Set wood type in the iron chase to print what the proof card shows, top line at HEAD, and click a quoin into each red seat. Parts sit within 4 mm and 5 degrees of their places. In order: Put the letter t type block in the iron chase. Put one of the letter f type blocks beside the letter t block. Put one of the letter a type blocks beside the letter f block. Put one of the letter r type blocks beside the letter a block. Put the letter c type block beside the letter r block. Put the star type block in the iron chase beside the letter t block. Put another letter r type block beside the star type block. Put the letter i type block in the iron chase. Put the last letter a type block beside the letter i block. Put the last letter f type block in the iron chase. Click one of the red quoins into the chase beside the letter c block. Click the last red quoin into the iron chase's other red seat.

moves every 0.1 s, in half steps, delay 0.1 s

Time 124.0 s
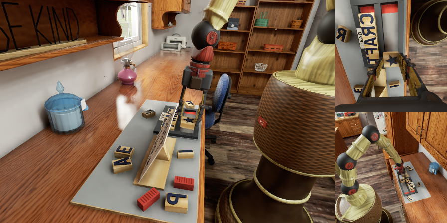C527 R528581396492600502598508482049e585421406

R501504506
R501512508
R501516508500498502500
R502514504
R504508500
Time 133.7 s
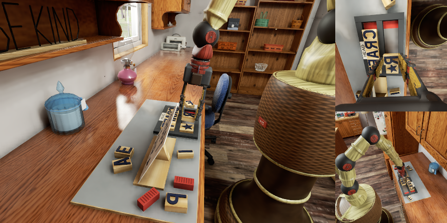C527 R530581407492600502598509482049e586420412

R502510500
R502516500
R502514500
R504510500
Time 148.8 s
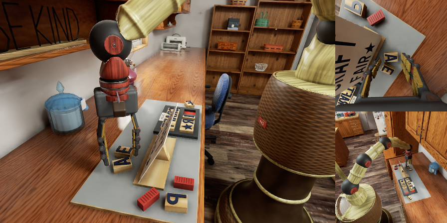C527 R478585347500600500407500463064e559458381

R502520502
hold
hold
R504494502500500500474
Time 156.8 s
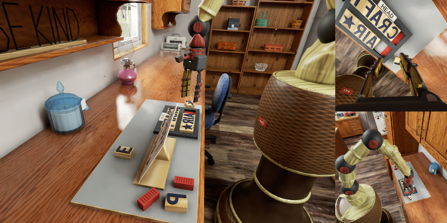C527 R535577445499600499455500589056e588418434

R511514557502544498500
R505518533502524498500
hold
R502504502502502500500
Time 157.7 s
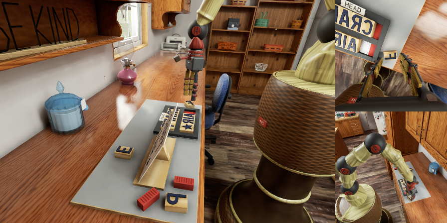C527 R536581454500600500475500597056e586421439

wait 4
R502496498
hold
hold
R502498498
hold
hold
R506512499
R508528497
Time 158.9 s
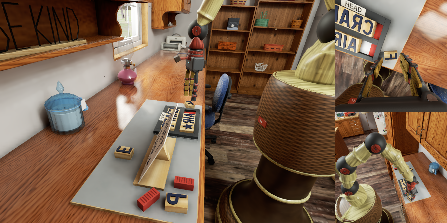C527 R536581453500600500475500597056e586421439

R510540497
R504536498
R502522500
R502506500500502502500
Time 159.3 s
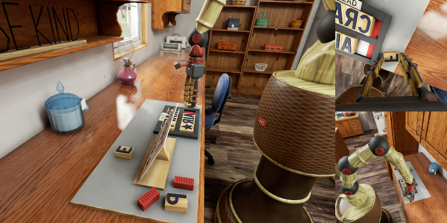C527 R537589453501600500475500597056e582426440

hold
R502494500500500502482
hold
hold
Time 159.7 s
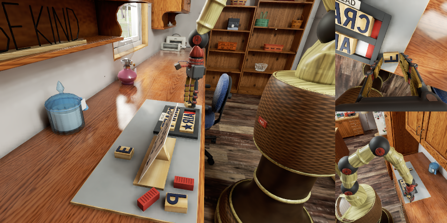C527 R537589453499600500475500597056e582425440

hold
hold
hold
hold
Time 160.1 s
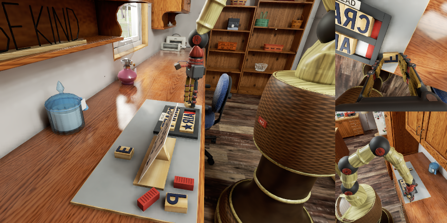C527 R537589453499600500475500597049e582426440

hold
hold
hold
R502482498
R502466498500496500500
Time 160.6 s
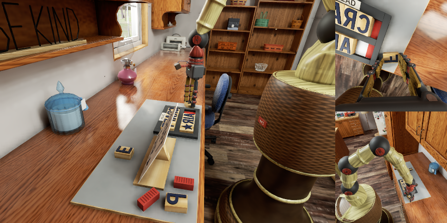C527 R537589453499600500475500597049e583425440

R501450490500478498500
R500448478498456496500
R494456457497432494500
R492472441497416494500
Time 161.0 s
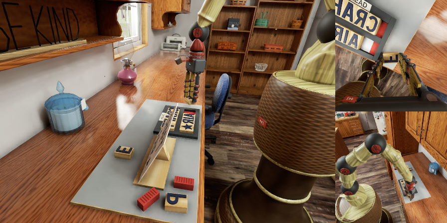C527 R537580450501600500457501590049e587419437

R490484433495408493500
R492492433493408493500
R492500435492416495500
R494506439494428495500
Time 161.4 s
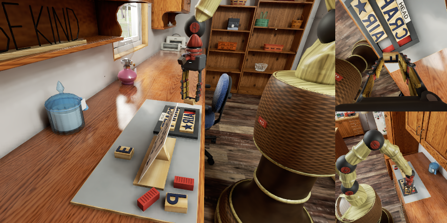C527 R534577439505600499416505554049e586419431

R496512457496450498500
R498516476496472498500
R501512492
R502504500
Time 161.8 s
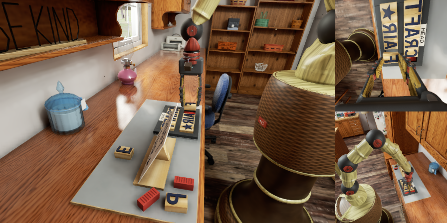C527 R533580429509600498402509518049e582422426

R502498502500500502500
hold
hold
hold
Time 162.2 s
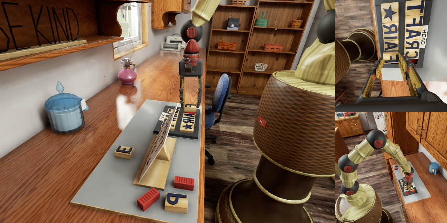C527 R533581430508600498402508518049e582422426

hold
hold
R502496502
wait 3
R502504502
R502512502
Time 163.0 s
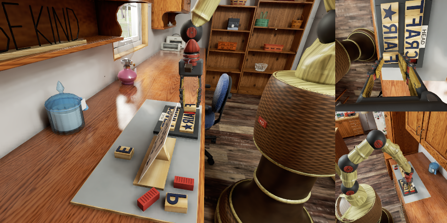C527 R533581430508600498402508518049e582422426

R502518502
R500516502
R498510500
R498504500
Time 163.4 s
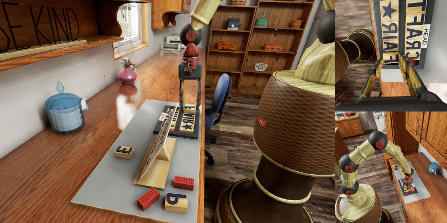C527 R533584430508600498402509518049e579425427

R498504498500500504500
R500506496501500508500
R502506496501500512500
R502506496503500512500
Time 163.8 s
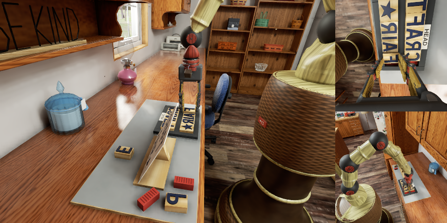C527 R533586429505600499402505518049e580425426

R504504496501500508500
R504504498502500504500
hold
hold
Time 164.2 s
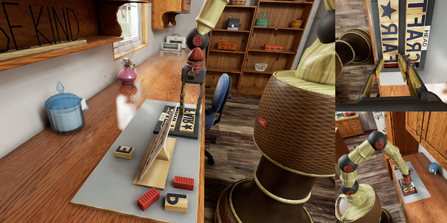C527 R533588429500600500402500518049e581425426

hold
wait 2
R502498500500500500510
R502498500500500500507
hold
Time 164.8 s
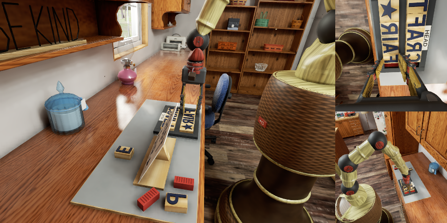C527 R533588429500600500402500518049e581425425

hold
R502496500
hold
hold
hold
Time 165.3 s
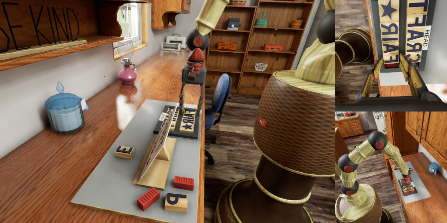C527 R533588429500600500402500518056e581425425

R502482500
R503468494
R505458470
R508462442
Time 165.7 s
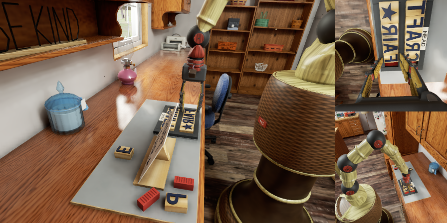C527 R534583427500600500402500518056e584422424

R506470414
R504478398
R505486388
R503490388498498500500
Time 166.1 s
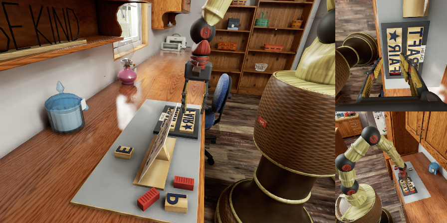C527 R534579408500600501402500518056e587419413

R499492387
R497494389
R495494389
R493494389
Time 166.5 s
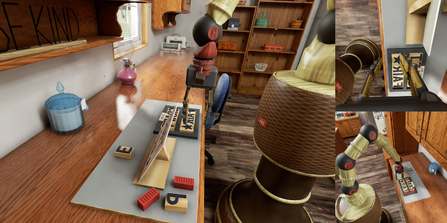C527 R533578385500600501401500517056e587420401

R491494389498498500500
R489496388
R487498388
R482498390
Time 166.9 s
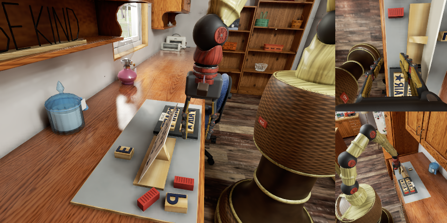C527 R530577362500600501401500516056e587424389

R478498391
R474498395
R467502402
R466506416
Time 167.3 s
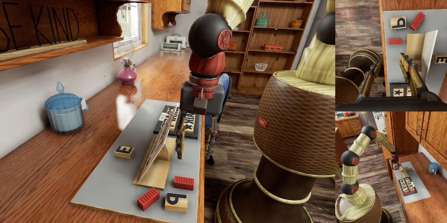C527 R525578341500600501401500516056e584430378

R471512445498498502500
R482514474
R492508495
R498500502
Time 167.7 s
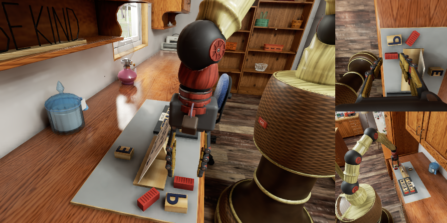C527 R520581333500600501401500515056e581436374

hold
hold
hold
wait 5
R504512504
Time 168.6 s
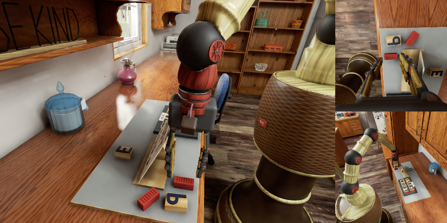C527 R520581333500600500401500515056e581436374

R504528504
R506538505
R502534502
R502520502
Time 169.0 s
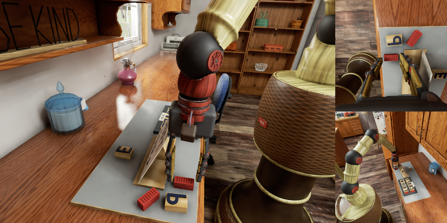C527 R520587334500600500401500515056e579440372

hold
hold
R504496502498500500482
hold
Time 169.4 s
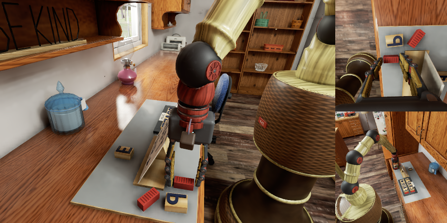C527 R520589334500600500401500515056e579440372

hold
R500496502
hold
hold
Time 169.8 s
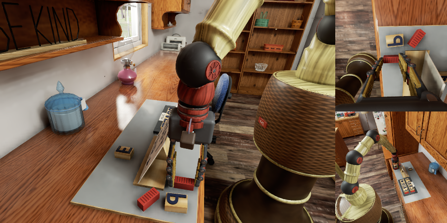C527 R520589334500600499401500516049e579440372

hold
hold
hold
hold
R502476502
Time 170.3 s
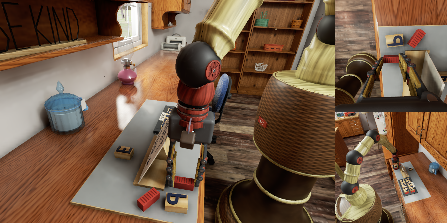C527 R520589334500600499401500515049e579440372

R502452502
R502418502
R506398505502502498500
R507384511
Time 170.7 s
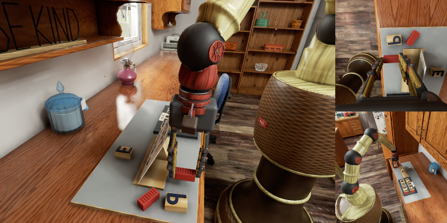C527 R520576334499600499401500516049e583432375

R512384523
R512394547500500498500
R513410574502500496500
R513434596
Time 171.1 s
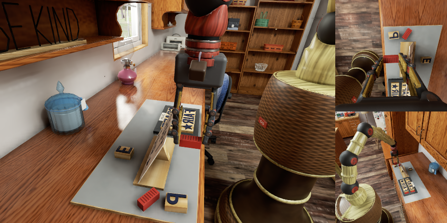C527 R522556342500600500401500516049e592419384

R510452607502500496500
R509472615
R507482619502502496500
R507492619502502496500
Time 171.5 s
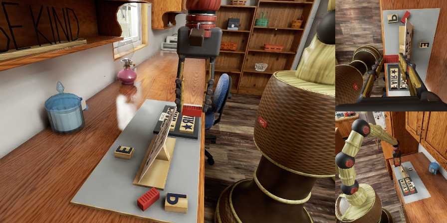C527 R524549364502600500401502517049e597412396

R505496619
R505504619500500498500
R504512621500500496500
R503518619
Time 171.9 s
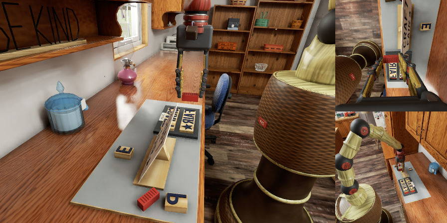C527 R525550387505600500402505517049e597410407

R501524617502500496500
R499530614
R499538612500500498500
R498548608
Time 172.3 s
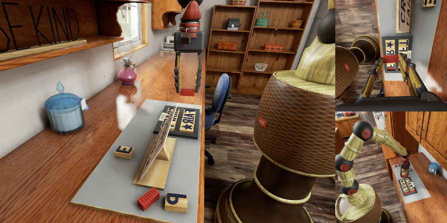C527 R525555407506600500402506517049e595411414

R496558602500502498500
R489568593
R484576587500500498500
R473576576500500500500
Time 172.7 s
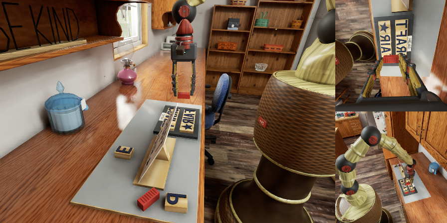C527 R523569428509600498402509518049e584419425

R466572565
R468550545
R477530528
R487508513
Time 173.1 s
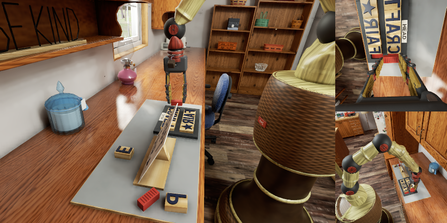C527 R517580438509600498402509518049e576428431

R496502504500500500500
Re480498500
hold
hold
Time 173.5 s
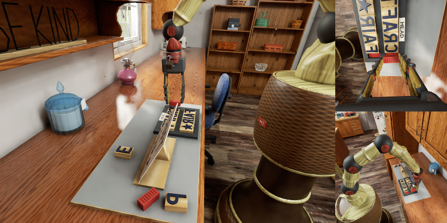C527 R516581439509600498402509518049e574429431

hold
hold
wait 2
R502506500
R502514498
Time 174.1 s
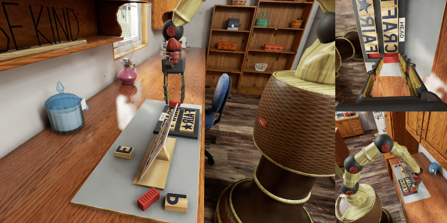C527 R516581439509600498402509518049e574429431

R503514494
R501508494
R502504496
R504506498
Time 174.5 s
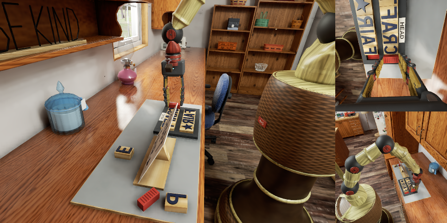C527 R516584438509600498402509518049e572430431

R500504500
R498502500500500502500
R498502500501500506500
R504506500501500510500
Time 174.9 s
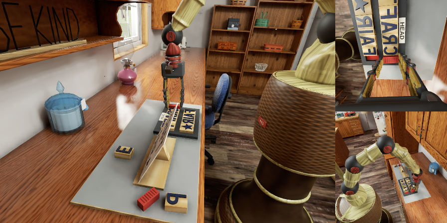C527 R516585438508600498402508518049e572431431

R504506500503500512500
R506504501503500512500
hold
hold
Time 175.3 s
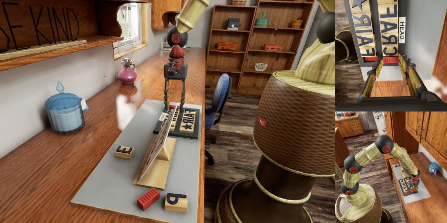C527 R517587438500600500402500518049e574430430

R500498500
hold
hold
R502500500
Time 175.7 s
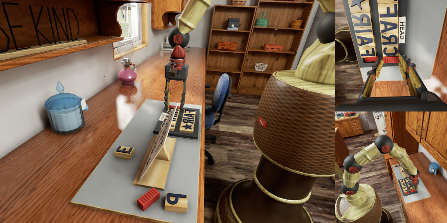C527 R517587438500600500402500518049e574430430

R502504500
R502508500
R502510500
R502514500
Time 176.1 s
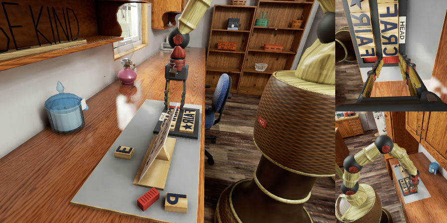C527 R517588438500600500402500518049e573431431

R502518500
hold
hold
R502506500
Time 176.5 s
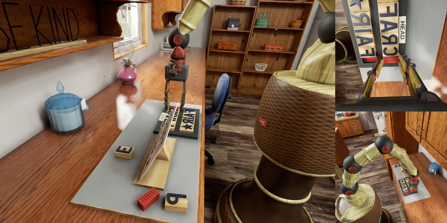C527 R517588438500600500402500518049e573431431

R502498500
R502494500
Re494494503
hold
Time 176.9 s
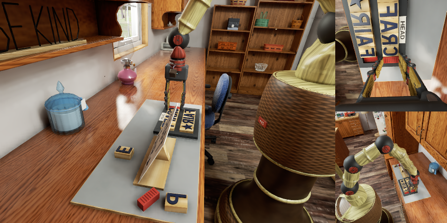C527 R517588438500600500402500518049e573431431

hold
hold
R502496500
R502498500
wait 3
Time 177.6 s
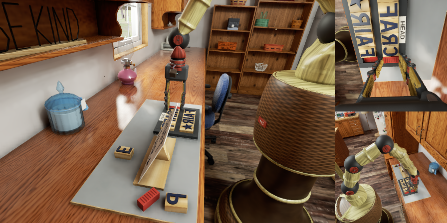C527 R517588438500600500402500518049e573430431

hold
hold
R502500500
hold
hold
R502500500500500500510
R502500500500500500507
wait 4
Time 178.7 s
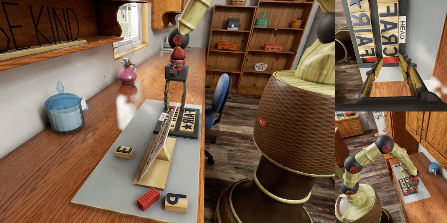C527 R517588438500600500402500518056e573431431

hold
hold
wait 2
R502486500
R500474496500498500473
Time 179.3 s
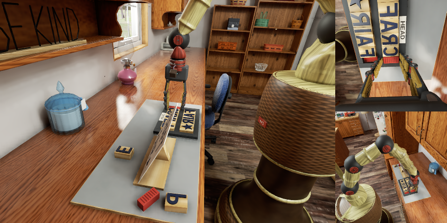C527 R517588438500600500402500518056e573430431

R492466477500492500500
R484468452500482500500
R469470427500470500500
R458470410498458500500
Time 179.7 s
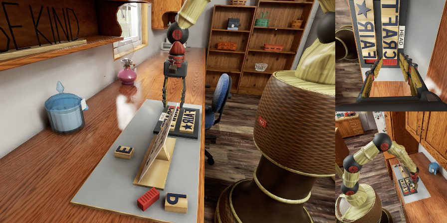C527 R513582430500600500400500507051e575427425

R451472401498450500500
R451474399498444500500
R454476397500438500500
R458476397498434500500
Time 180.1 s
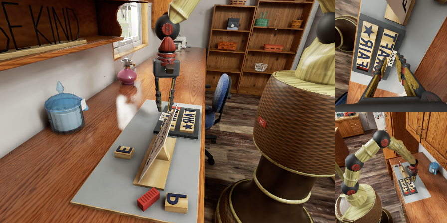C527 R503577410501600500405501469029e572429415

R460476396498430502500
R462478396498428502500
R464480394498426500500
R466482394498424500500
